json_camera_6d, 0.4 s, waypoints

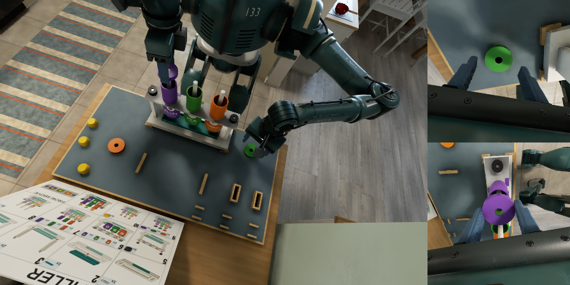R -116 -183 483, -15 39 91, 11 -91 41, 51. L 142 14 675, -14 39 91, -73 -67 17, 70. Base. Camera 1416, 14 -39 -91
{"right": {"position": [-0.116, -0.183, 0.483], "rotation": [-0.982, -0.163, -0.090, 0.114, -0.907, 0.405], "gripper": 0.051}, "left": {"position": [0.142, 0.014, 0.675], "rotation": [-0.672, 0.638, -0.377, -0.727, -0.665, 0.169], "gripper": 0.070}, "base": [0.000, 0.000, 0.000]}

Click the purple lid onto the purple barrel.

{"right": {"position": [-0.121, -0.169, 0.515], "rotation": [-0.982, -0.166, -0.092, 0.116, -0.909, 0.401], "gripper": 0.041}, "left": {"position": [0.142, 0.014, 0.675], "rotation": [-0.672, 0.638, -0.377, -0.727, -0.665, 0.169], "gripper": 0.070}, "base": [0.000, 0.000, 0.000]}
